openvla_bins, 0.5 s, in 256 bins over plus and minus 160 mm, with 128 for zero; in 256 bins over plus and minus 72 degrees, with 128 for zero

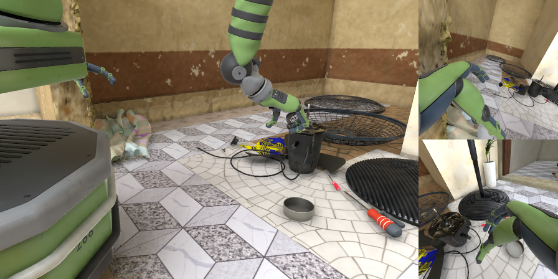R 216 -39 814, 21 57 80, 93 15 -35, 52, tips 15 -1 145, 23 66 144, 6 67 144. L -392 -186 991, 75 66 6, -39 52 -76, 118, tips 15 27 141, 23 -110 144, 6 -110 144. Camera 452, 0 -95 -33

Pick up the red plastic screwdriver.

155 148 166 126 135 130 72 128 140 129 128 122 126 128 124 127 128 128 128 128 128 128 255 128 128 128 128 128 128 128 128 128
